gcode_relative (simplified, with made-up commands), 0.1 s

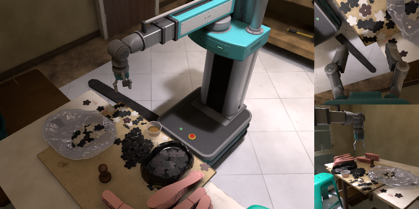R 652 -43 234, 0 0 -100, 90 -43 0, 49. Camera 1201 710 1026, -51 -51 -70, -70 71 0

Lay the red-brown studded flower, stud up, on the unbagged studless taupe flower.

G91 G1 X-0.1 Y0.1 Z-4.2
